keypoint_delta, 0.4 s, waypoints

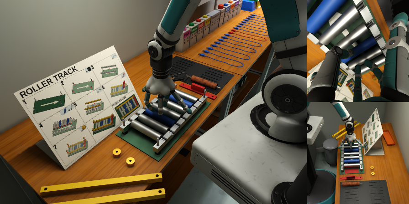R 22 571 676, 0 100 0, -61 0 -79, 37, tips 0 -27 147, 109 -35 133, 16 21 146, -15 22 147, -113 -37 129. Base. Camera 662, -1 63 78, 100 1 0

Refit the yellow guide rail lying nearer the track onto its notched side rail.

R469488455510500481489500518i504498496m499500499r500500499l500500500 B500501500
